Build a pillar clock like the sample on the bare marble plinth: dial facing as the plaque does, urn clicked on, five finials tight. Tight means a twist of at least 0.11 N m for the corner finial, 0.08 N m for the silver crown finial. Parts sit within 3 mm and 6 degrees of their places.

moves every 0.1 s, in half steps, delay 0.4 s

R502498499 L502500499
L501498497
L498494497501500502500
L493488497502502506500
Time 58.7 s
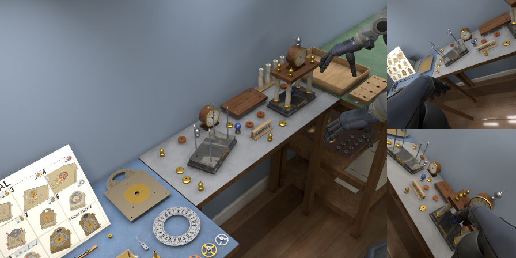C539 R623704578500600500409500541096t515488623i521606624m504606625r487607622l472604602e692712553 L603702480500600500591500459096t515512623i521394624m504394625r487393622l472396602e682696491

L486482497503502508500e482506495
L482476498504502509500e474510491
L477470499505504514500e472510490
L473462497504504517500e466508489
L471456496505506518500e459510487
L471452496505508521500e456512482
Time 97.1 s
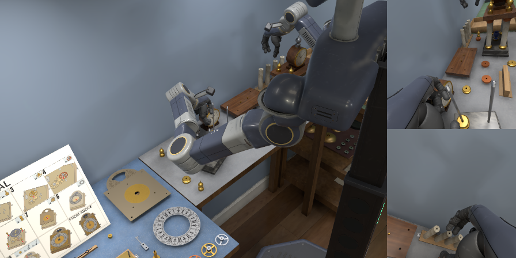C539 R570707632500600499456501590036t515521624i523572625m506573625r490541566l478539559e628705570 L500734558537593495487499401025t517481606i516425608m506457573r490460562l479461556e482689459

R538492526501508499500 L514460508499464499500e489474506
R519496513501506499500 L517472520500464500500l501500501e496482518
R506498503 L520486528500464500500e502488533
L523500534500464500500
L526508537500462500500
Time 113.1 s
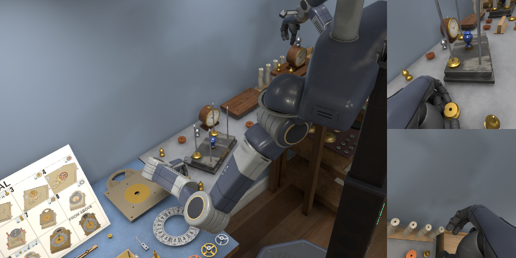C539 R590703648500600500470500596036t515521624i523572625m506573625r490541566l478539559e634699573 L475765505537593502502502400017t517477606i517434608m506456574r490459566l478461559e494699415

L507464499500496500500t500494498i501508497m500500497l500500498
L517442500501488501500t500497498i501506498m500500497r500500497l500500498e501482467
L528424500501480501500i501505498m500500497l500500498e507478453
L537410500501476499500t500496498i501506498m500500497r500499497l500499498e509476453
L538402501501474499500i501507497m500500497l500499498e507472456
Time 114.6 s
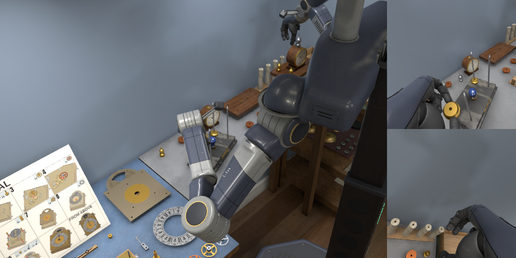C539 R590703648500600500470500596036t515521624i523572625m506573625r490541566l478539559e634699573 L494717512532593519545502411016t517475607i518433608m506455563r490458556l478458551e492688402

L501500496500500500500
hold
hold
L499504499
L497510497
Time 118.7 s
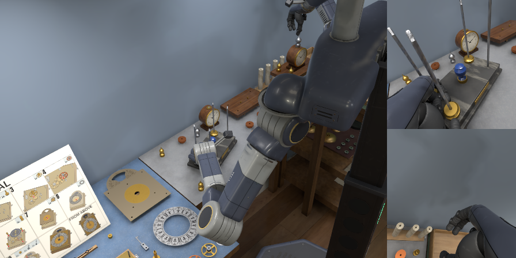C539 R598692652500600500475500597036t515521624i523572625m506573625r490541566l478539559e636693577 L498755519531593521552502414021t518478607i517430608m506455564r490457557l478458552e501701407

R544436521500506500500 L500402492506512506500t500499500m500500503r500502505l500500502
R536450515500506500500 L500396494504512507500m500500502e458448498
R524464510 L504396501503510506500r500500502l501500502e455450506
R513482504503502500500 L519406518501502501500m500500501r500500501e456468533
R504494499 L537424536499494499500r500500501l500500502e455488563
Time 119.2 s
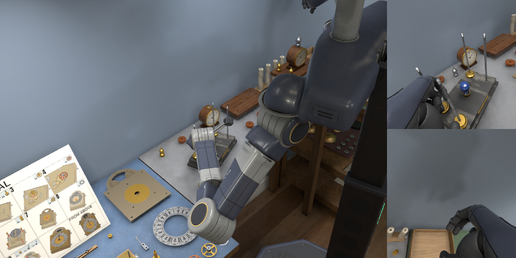C539 R612672660500600500482500598036t515521624i523572625m506573625r490541566l478539559e641677585 L498736518528593522546507411025t517481606i516426607m506456572r490460562l478460555e497695405

L559464552496484496500e464514594
L574502559494476494500e481536613
L588516556496476496500l501500501e497544620
L595516549497478497500e508540620
L594520544499478499500e522536620
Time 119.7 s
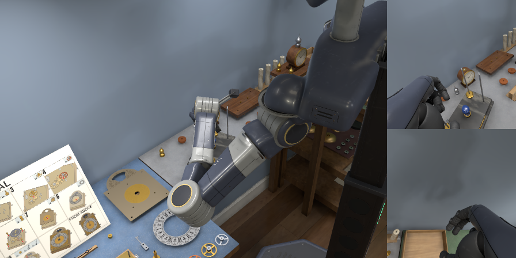C539 R616666662499600500484500599036t515521624i523572625m506573625r490541566l478539559e642670587 L503712523526594522544508411025t516481606i516426607m506456574r490460566l478460558e485685411

L591526544500478497500e535534616
L585538550501478499500e546532607
L578548554501478499500e556528597
L573554554501478499500e560524587
L568558556501478499500e563518581
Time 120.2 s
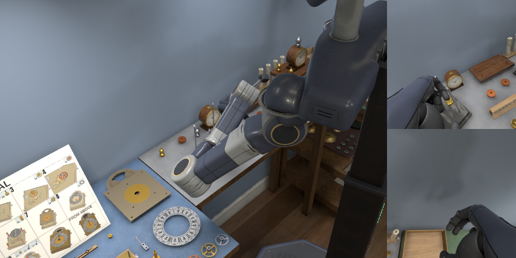C539 R617666662500600500484500599036t515521624i523572625m506573625r490541566l478539559e642671587 L527717538524594523563503422025t516481606i516426607m506456574r490460566l479460559e485696443

L570558557503478500500e569512579
L571556556503476500500e573504577
L570558554501476499500e577498573
L567558554501478499500e580494567
L566562553501478499500e584488563
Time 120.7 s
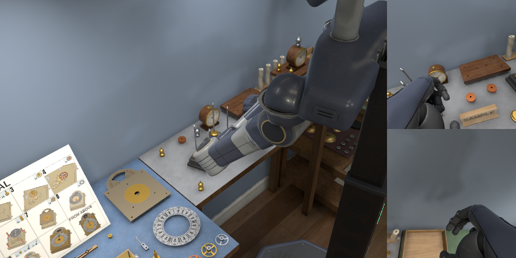C539 R616666662500600500484500599036t515521624i523572625m506573625r490541566l478539559e642671587 L548731554520594529578502438025t516481606i516426607m506456574r490460566l479460559e500703469

L563564550501480499500e590484557
L554564545503482497500e587482546
L541560538503484497500
L529550525503488497500
L517534517503492497500
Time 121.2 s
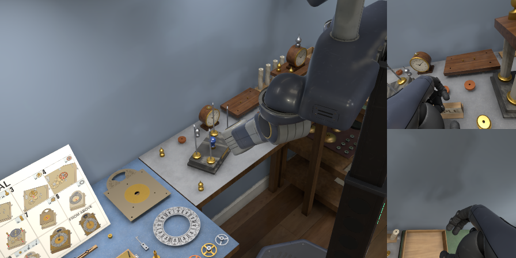C539 R617666662500600500484500599036t515521624i523572625m506573625r490541566l478539559e642671587 L566748570513594533590503456025t516481606i516426607m506456574r490460566l479460559e522702489

L507516507
L501502501
L499498499500500500500
hold
L501500499
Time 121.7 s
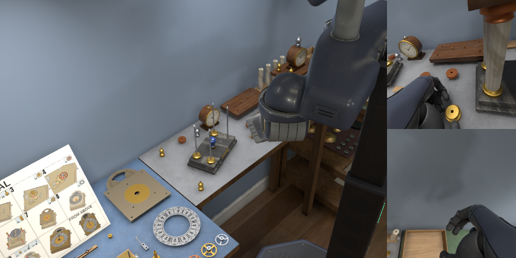C539 R617666662499600500484500599036t515521624i523572625m506573625r490541566l478539559e642671587 L575762578510593536595502467025t516481606i516426607m506456574r490460566l479460559e541699497

L501508499
L500516497
L499512496
hold
L500500497
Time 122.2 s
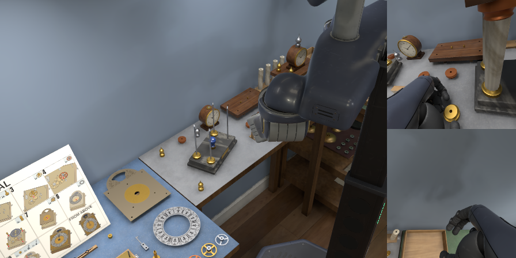C539 R616666662500600500484500599036t515521624i523572625m506573625r490541566l478539559e642671587 L575763579510593536595502468025t516481606i516426607m506456574r490460566l479460559e542698497

hold
Lt500497500i500504500
Lt500496500i500505500
hold
Li501505500
Li501505500
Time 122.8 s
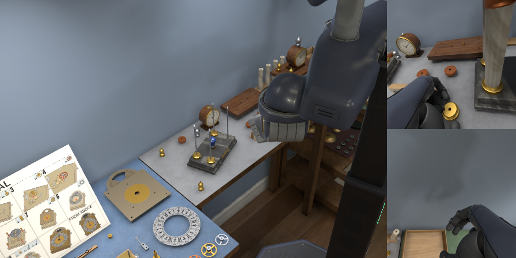C539 R616666662500600500484500599036t515521624i523572625m506573625r490541566l478539559e642671587 L575765579511593536595502467025t517481606i516426607m506456574r490460566l479460559e543699497

Lt500497500
Lt499500500i500501500
Lt500497499i500503498m500500498r500500498l500500499
Lt500494498i501506497m500500497r500500497l500500497
Lt500493498m500500497
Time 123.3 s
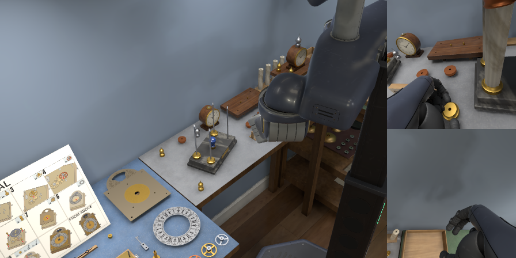C539 R616666662499600500484500599036t515521624i523572625m506573625r490541566l478539559e642671587 L575765579511593536595502467018t517477606i518433608m506456574r490460566l479460559e543699497

L500496497t500492498i501508497m500500497r500500497l501500498
L497484494500498500500t500495499i501506499m500500497r500500497l501499498
L493466493t500498499i500504499m500500497l500499498
L480446486500496500500m500500497r500500497l500500498
L464434476500492500500m500500497l500500498
L447430468500490500500t500497498i501505498m500500497r500499498l500499498e440502489
L432430464500492500500t500496498i501506498
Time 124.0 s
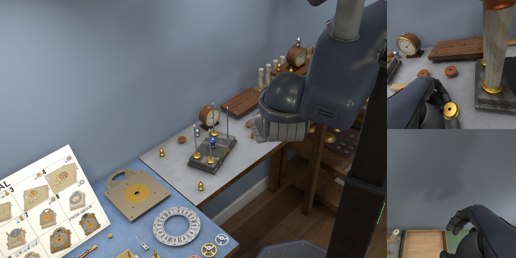C539 R616666662499600500484500599036t515521624i523572625m506573625r490541566l478539559e642671587 L575764578510593536595502468016t517475607i517433608m506456570r490460562l479460556e542699497

L425432463500492500500m500499498r500499498l500499499
L423436461499490501500t500495498i501507497m500499498
L425434463499490501500t500494498i501508497r499499498l500500499
R503498497 L425434463500490500500t500493497i501509496e449496478
L425434463500490500500r500499499e450492479
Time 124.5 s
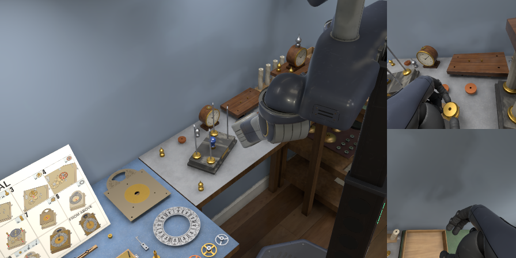C539 R616666662499600500484500599036t515521624i523572625m506573625r490541566l478539559e642671587 L563746572509593536597501474016t517475607i517433608m506456565r490459559l479459552e528700493

L423434461499490501500r500498499e455490478
L422434463499490501500m500500499e457490478
L422438463500490500500e457490478
L423450461500490500500e460492472
L427466463500492500500e466496466
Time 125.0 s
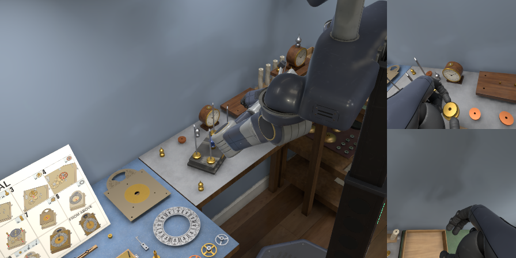C539 R617666662499600500484500599036t515521624i523572625m506573625r490541566l478539559e642671587 L542728562505593537599501483016t517475607i517433608m506455563r490458556l478459551e513701485

L446488472501494501500e477502469
L467504482
L486504489499498501500
hold
L501500499
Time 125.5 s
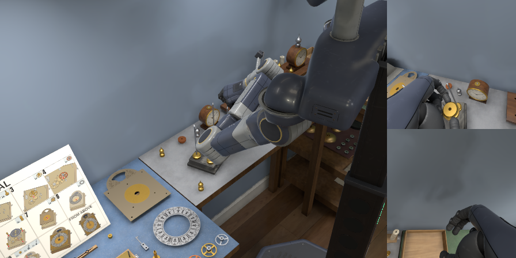C539 R617666662499600500484500599036t515521624i523572625m506573625r490541566l478539559e642670587 L520714553502593537600501492016t517475607i517433608m506455562r490457556l478459551e501699477

hold
hold
hold
L499502496
L499508496
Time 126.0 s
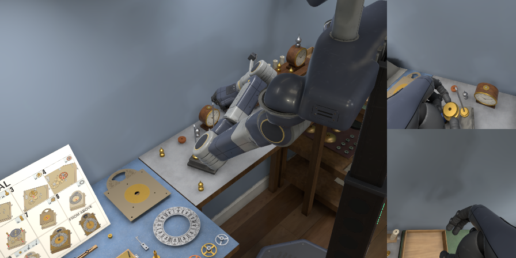C539 R617666662499600500484500599036t515521624i523572625m506573625r490541566l478539559e642671587 L516715550501593537600502493016t517475607i517433608m506455562r490457556l478459551e499700473

L500510497
L500508497
L500506497
L500508497
L499510496
L499508496
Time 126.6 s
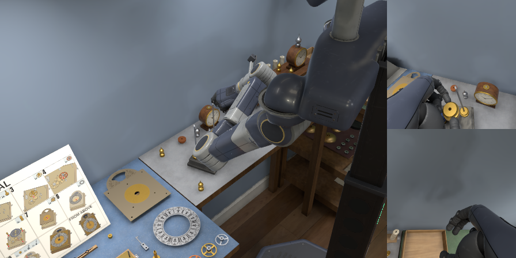C539 R617666662500600500484500599036t515521624i523572625m506573625r490541566l478539559e642671587 L515716550501593537600502493016t517475607i517433608m506455562r490457556l478459551e500701473

L500510497
L500516497
L500524497
L500532497
L500542497e503512483
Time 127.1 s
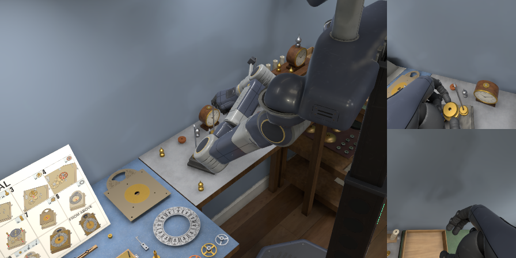C539 R617666662499600500484500599036t515521624i523572625m506573625r490541566l478539559e642671587 L516719550501593537600502493016t517475607i517433608m506455562r490457556l478459551e500702471

L499550496e504512479
L499558496e508516477
L500562497e511518477
L500564497e511518480
L500562497e513514481
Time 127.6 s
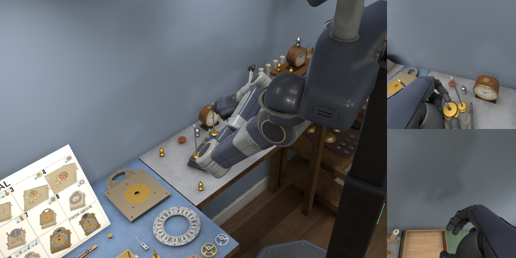C539 R617666662499600500484500599036t515521624i523572625m506573625r490541566l478539559e642671587 L516727550501593537600502493016t517475607i517433608m506455562r490457556l478459551e501705468

L499558496e513512484
L499550496e508510489
L500542497e507508493
L500532497e506506494
L500522497e504504496
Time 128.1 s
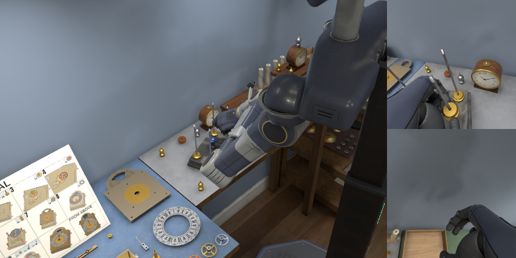C539 R617666662499600500484500599036t515521624i523572625m506573625r490541566l478539559e642671587 L516744550501593537600502493016t517475607i517433608m506455562r490457556l478459551e505709462

L500514497e501502499
L500506497
hold
hold
Lt499495498i501506498
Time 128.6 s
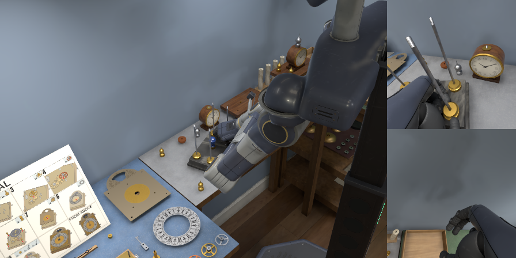C539 R617666662499600500484500599036t515521624i523572625m506573625r490541566l478539559e642671587 L516755550501593537600502493016t518475607i517433608m506455562r490457556l478459551e507711460

Lt500498499i501502499
Lt500501500i500499500
Lt500503500i500498500
Lt499504500i499497500
L500500497t499505500i499496500
Lt498505501i499495500m500501505r500502504l500501502
Lt498505501m500501506r500501503l501502505
Lm500499507r500502507l500501504
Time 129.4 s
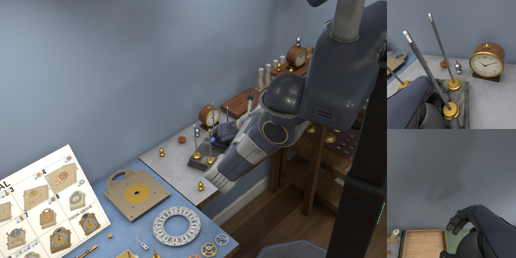C539 R617666662499600500484500599036t515521624i523572625m506573625r490541566l478539559e642671587 L515756550501593537600502494019t518477606i517431608m506455562r490457556l478459551e507712460

Lt498503500m500500506r500500504
L503498497t498503500m500500505r500500504l500500502
L506488494m500501504r500500502
L511474489r500500502
L527462479501498501500t501498500l500500502
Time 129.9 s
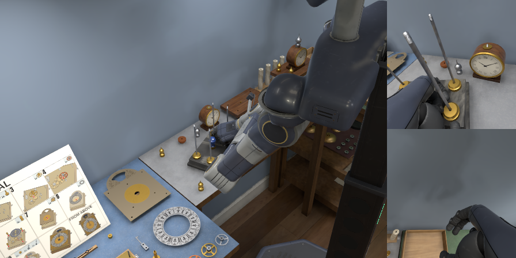C539 R617666662500600500484500599036t515521624i523572625m506573625r490541566l478539559e642671587 L515756550501593537600502494026t517481607i516426608m506456569r490459561l478460555e507712460

L544456470503494503500t502497500r500500502
L563448478503494503500r500501501e516498530
L572442495503496503500t500499500r500501501l501500501e516488558
L564436521500498503500e518476579
L547432543499500501500l501501501e518466588
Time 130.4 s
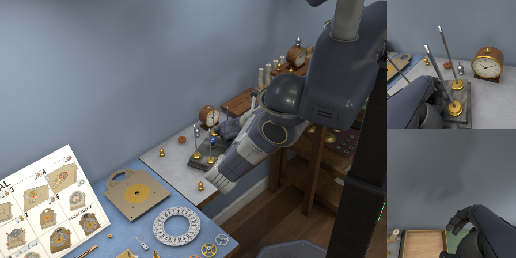C539 R616666662500600500484500599036t515521624i523572625m506573625r490541566l478539559e642671587 L520749547500593537600502495027t516483607i516426608m506457574r490459565l478460558e507712459

L519430558499504499500e508458578
L488430561e495454562
L469434557500504497500
L465442547500504497500
L471454533500504497500
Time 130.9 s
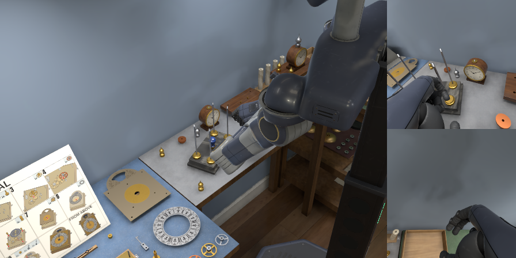C539 R617666662500600500484500599036t515521624i523572625m506573625r490541566l478539559e642671587 L535733552497593538600504497025t516481607i516426608m506457574r490460566l479461560e512708475

L480466523
L490482510
hold
hold
hold
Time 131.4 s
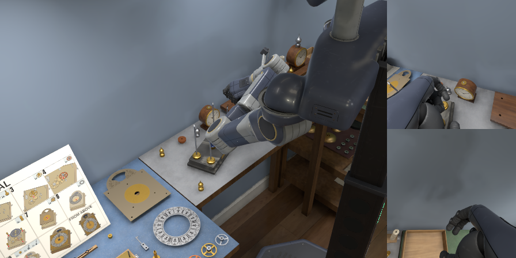C539 R616666662500600500484500599036t515521624i523572625m506573625r490541566l478539559e642671587 L528717566501593537600502494025t516481607i516426608m506457574r490460566l479461560e510697487

R500494497 L500496497
R500484497e501484501 L500486497e497484503
R501472496e503470500 L500472497e499468501
R501458496e500458500 L500460497e500458500
R501450496e497452503 L501450496e500454503
R501444496e497448506 L501444496e500452506
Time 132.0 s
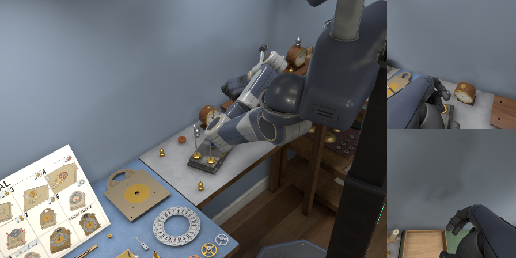C539 R617665662499600500484500599036t515521624i523572625m506573625r490541566l478539559e642670587 L527716567501593537600502494025t516481607i516426608m506457574r490460566l479461560e509696488

R500450497e499452504 L500450497e501456504
R499458496e499458501 L500458497e501458501
R500458497e499458501 L500458497e501458501
R501456496e499458501 L500458497e500458503
R501458496e499460501 L500460497e500460503
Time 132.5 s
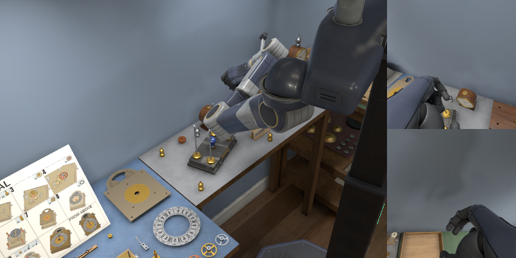C539 R617653662500600500484500599036t515521624i523572625m506573625r490541566l478539559e643659588 L527703567501593537600502494025t516481607i516426608m506457574r490460566l479461560e509685489

R501462496e499462501 L500464497e500462500
R501462496e499462501 L501464496e500462500
R501462496e499462501 L501462496e500462500
R501462496e499462501 L500462497e501462501
R499470496e499468499 L500470497e501464499
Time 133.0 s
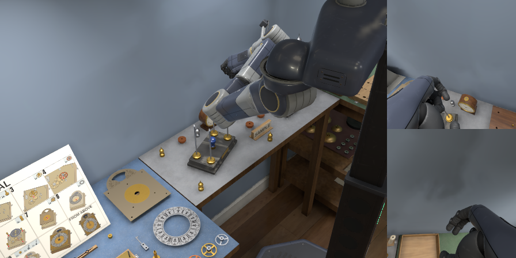C539 R617642662499600500484500599036t515521624i523572625m506573625r490541566l478539559e643647588 L527692567501593537600502494025t516481607i516426608m506457574r490460566l479461560e509674489

R499482496e499480499 L501484496e501476496
R501494496
L500498497
hold
hold
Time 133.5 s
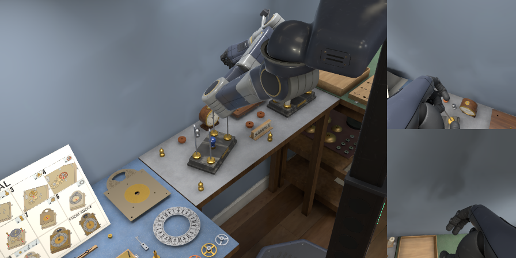C539 R616633662499600500484500599036t515521624i523572625m506573625r490541566l478539559e643638587 L527683567501593537600502494025t516481607i516426608m506457574r490460566l479461560e509663488

hold
B500497500
B499490499
B497479498
B496468497
B495460496
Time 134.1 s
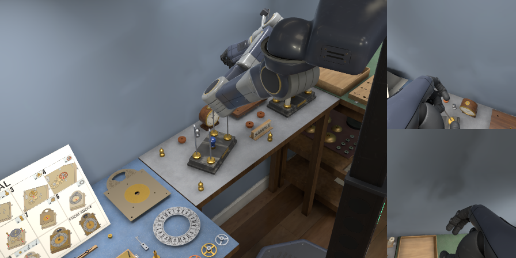C539 R617633662499600500484500599036t515521624i523572625m506573625r490541566l478539559e643637587 L527683567501593537600502494025t516481607i516426608m506457574r490460566l479461560e509662488

B494455495
B494451495
B494451495
B494453495
B495459496
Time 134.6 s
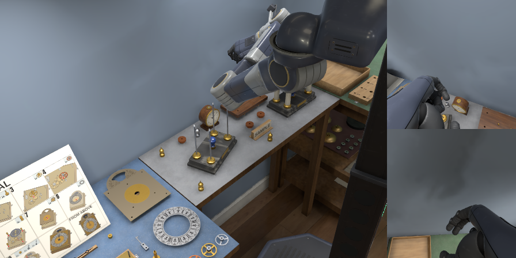C539 R626632671500600501485499599036t515521624i523572625m506573625r490541566l478539559e653637596 L536683577501593537600502493025t516481607i516426608m506457574r490460566l479461560e518662499

B496466497
B497475497
B498485498
hold
hold
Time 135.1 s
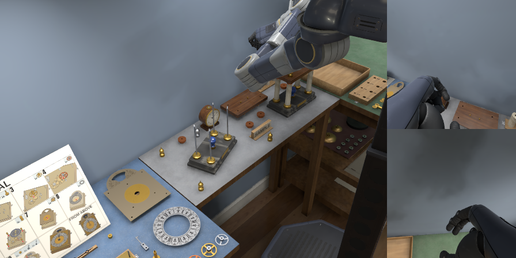C539 R649633691499600500487500599036t515521624i523572625m506573625r490541566l478539559e672637615 L556683598501593537600502491025t516481607i516426608m506457574r490460566l479461560e536662519

hold
hold
hold
hold
hold
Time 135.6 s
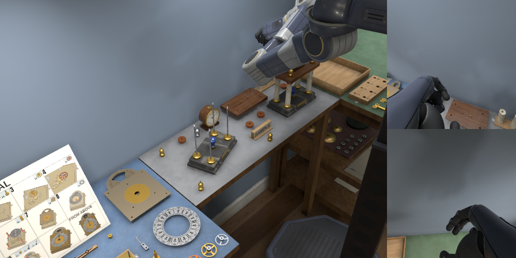C539 R654633695499600500487500599036t515521624i523572625m506573625r490541566l478539559e678637620 L562683603502593537600502490025t516481607i516426608m506457574r490460566l479461560e540663524

hold
hold
hold
hold
hold
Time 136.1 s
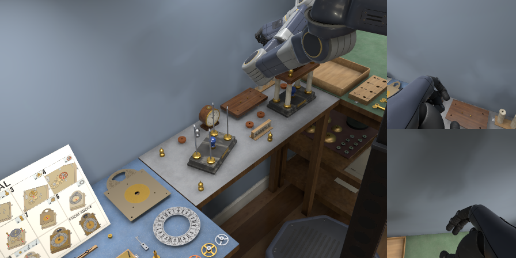C539 R655633696499600500487500599036t515521624i523572625m506573625r490541566l478539559e678637619 L562683604502593537599502490025t516481607i516426608m506457574r490460566l479461560e541662525

hold
hold
hold
R490512491t500504500i500496500m500496500 L488496484
R480528487500502503500t501508499i500497499m500497499r500500499 L475494471497500500500
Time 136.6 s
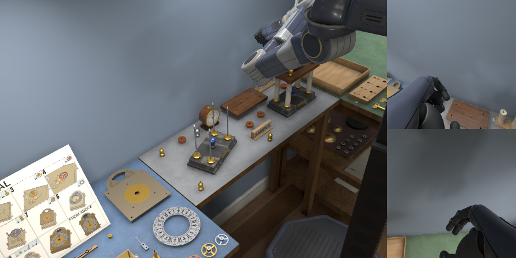C539 R654633695500600500487500599036t515521624i523572625m506573625r490541566l478539559e678637619 L561683603502593537600502490025t516481607i516426608m506457574r490460566l479461560e541662525

R468546482500504503500t500502500i500498500m500498500r499500500 L460494455494500500500
R459562476500506503500t500506499i500497500m500497499 L448492441494500500500
R451574474499506504500t501517496i499491499m500491498r500500498l501500498 L436490431494500500500e459514444
R446580473499508504500t500502500i500499500m500499500r501500500l501500500 L429490424493500502500e456510435
R445584471499508504500t500494502i500503501r500500501 L427488422492500500500e460512431
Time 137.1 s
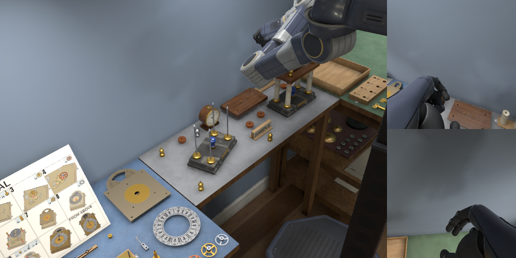C539 R652636695499600500488500599030t515524624i523570625m506570625r490541566l478539559e677640619 L559682601502593536599502490025t516481607i516426608m506457574r490460566l479461560e539663523

R445584471500506503500i501505501m500505502 L427488422493500499500e467512429
R444584473502506504500 L429488421494500500500e471510425
R444582473500508506500 L430490422493500502500e477508425
R445582471499508504500 L429488424493500502500e483506424
R444584473500506503500 L427488422492500500500e487506423
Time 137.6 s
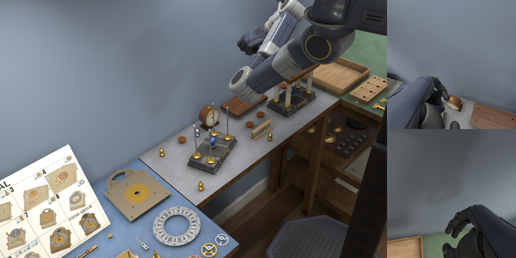C539 R639657688495600500495500600021t515531623i523567625m506567624r490540565l479539559e672657612 L541680582502595531599502490025t516481607i516426608m506457574r490460566l479461560e529667506

R442584471502506504500 L427490422e492504420
R442582471500508506500 L427490422494500500500e497502421
R444582473499508504500 L429488421493500502500e501498425
R444584473500506503500 L427488422494500500500e507496428
R445584471502506504500 L427490422494500500500e510496430
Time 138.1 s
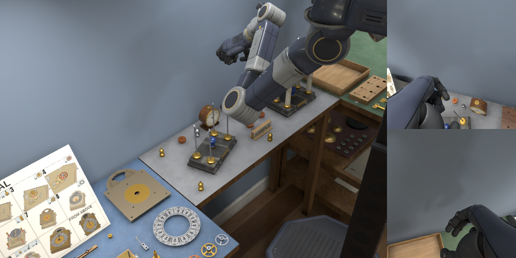C539 R623681682492600500501500600028t515525625i524569625m506569625r490540566l479539559e663673601 L521677561501597525599501489025t516481607i516426608m506457574r490460566l479461560e523670484

R446584473502508504500 L429490421493500502500e510494436
R445582474502508504500 L429488421493500502500e510492442
R442580474500506506500 L429488424494500500500e512490446
R447576478500506506500 L429490424494500500500e511488450
R454568482502506504500 L429490424494500500500e509486454
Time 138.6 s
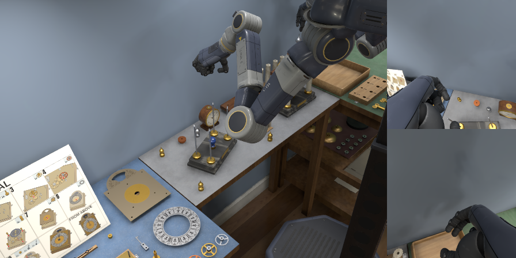C539 R606704675488599501508500600028t515525625i524569625m506569625r490540566l479539559e655683588 L501674540502598520599501489025t516481607i516426608m506457574r490460566l479461560e524670463

R468554487 L429488424496500502500e507484460
R484538494501502501500 L429488424494500503500e504482463
R496520496 L430490422493500502500e500480467
L430490425494500500500e497476473
L430488425494500500500e495474476
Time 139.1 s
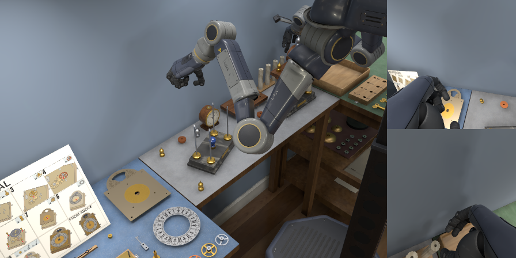C539 R591726669484599502514500599028t515525625i524569625m506569625r490540566l479539559e648686582 L480672519502599514599500488025t516481607i516426608m506457574r490460566l479461560e527667448

L429490424493500502500e492474476
L429490424493500502500e489472479
L430488425493500502500e488470484
L438490432493500502500e487472488
L446492440494500503500e487474491
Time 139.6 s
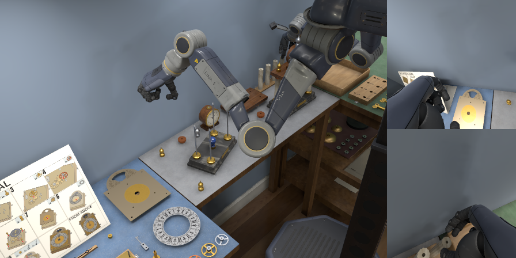C539 R589731668483599503515499599028t515525625i524569625m506569625r490540566l479539559e647687581 L460669498501600508599500488025t516481607i516426608m506457574r490460566l479461560e527661439

L458492454494500503500
L473494467
L489496485
hold
L503498500
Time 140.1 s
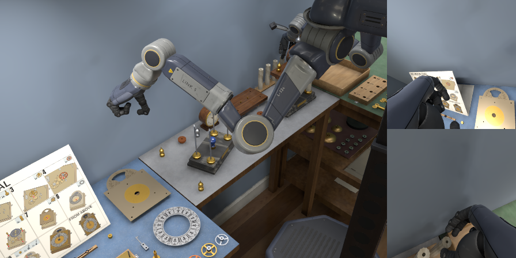C539 R589731668483599503515499599028t515525625i524569625m506569625r490540566l479539559e647687581 L441667478501600502599500487025t516481607i516426608m506457574r490460566l479461560e524653435

hold
hold
hold
R503500500 L504498501
R504500501 L504498504
hold
